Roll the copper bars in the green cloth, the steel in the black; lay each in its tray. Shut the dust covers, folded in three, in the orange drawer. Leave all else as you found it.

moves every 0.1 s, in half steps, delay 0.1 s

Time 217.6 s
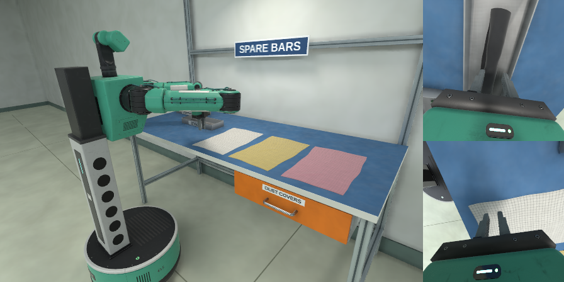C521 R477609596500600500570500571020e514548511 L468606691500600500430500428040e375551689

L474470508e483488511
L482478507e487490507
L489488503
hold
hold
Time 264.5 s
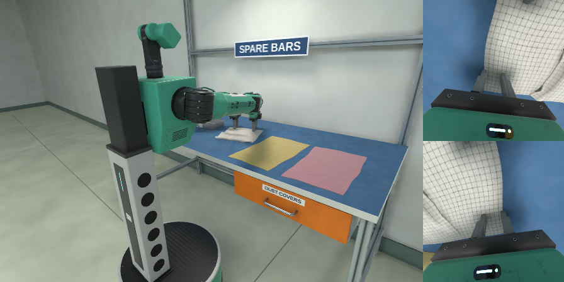C521 R567629637500600500545500589032e544560547 L536628655500600501455501411032e445563640

R499508496 L499506499
hold
R497506494 L497508497
hold
R496506493499500501496 L497508494499500501496
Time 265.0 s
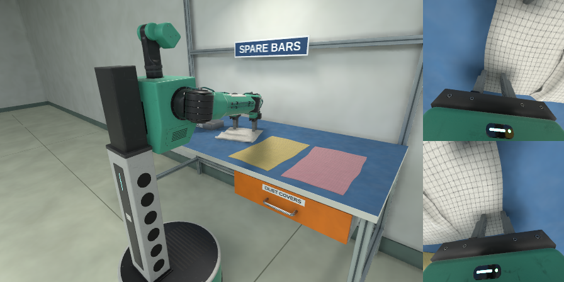C521 R567629637501600500545500589032e544560547 L536628655501600501455501411032e444563640

R496506490 L496508493
R496506490500500500495 L496506493499500501493
L496506493
R497506492499500501496 L496506493499500501496
R496506490 L496506493
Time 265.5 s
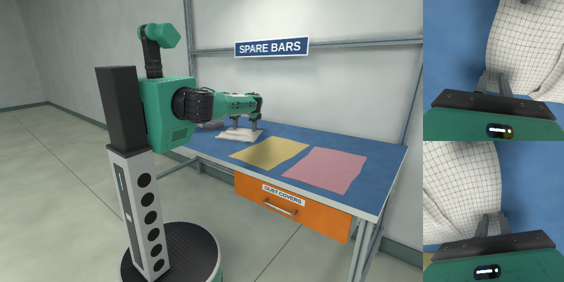C521 R566629637500600500545500589021e546561546 L536628654500600500455501411021e444563641

R494506491499500501495 L496508493500500500495
R494506491 L496506493
R497506492500500500496 L494506494499500501496
R497506492 L494508494
R497506492497500500497 L496508493499500501497
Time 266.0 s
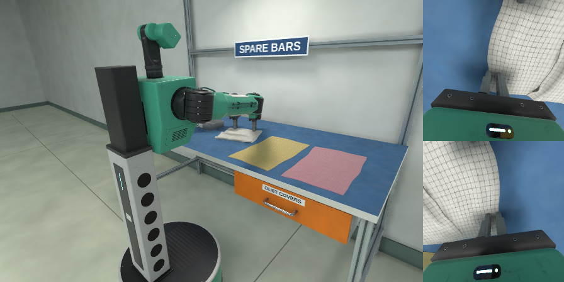C521 R566629636500600501545499589012e548561544 L535628653501600500455501411013e443563641

R497506492 L496506493
R496506493500500500497 L496506493500500500497
R494506491 L496508493
R496506493499500501495 L497508494499500501495
L496506496
